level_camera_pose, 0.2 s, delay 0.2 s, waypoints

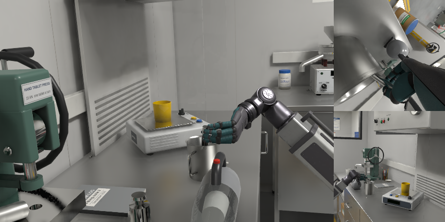R 100 314 1026, -100 9 -1, 5 42 -91, 13, tips 15 34 121, 21 61 122, 4 61 123, -13 61 119, -28 58 108. Camera 1315, -1 22 98, 100 6 0
R525578506400509499505542409013t500500500i500500500m500500500r500500500l500500500

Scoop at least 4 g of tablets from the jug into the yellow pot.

R528578509403505476524542412000t503521491i499490497m501493497r500495498l500501500
